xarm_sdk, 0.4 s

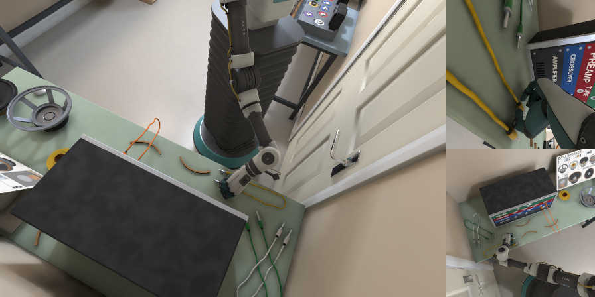R 471 -407 804, -49 -39 -77, 63 -78 0, 9, tips 18 30 106, 18 64 108, 6 43 74, -10 40 66, -22 39 60. Base. Camera 656 -627 1632, -35 32 -88, 48 87 12
arm.set_servo_cartesian([471.1, -406.8, 803.7, -179.8, 39.3, 38.9])
arm.set_gripper_position(79)
arm.move_thumb(17.6, 29.9, 106.3)
arm.move_index(18.1, 64.2, 107.9)
arm.move_middle(6.5, 43.4, 74.4)
arm.move_ring(-10.1, 40.5, 66.4)
arm.move_little(-21.7, 39.1, 60.0)
base.move(0.0, 0.0, 0.0)

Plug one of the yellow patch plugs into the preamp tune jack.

arm.set_servo_cartesian([471.4, -406.7, 800.5, -179.8, 39.2, 38.9])
arm.set_gripper_position(71)
arm.move_thumb(17.6, 32.3, 106.4)
arm.move_index(18.0, 61.8, 107.9)
arm.move_middle(6.5, 43.4, 74.5)
arm.move_ring(-10.2, 40.5, 66.6)
arm.move_little(-21.5, 39.1, 60.1)
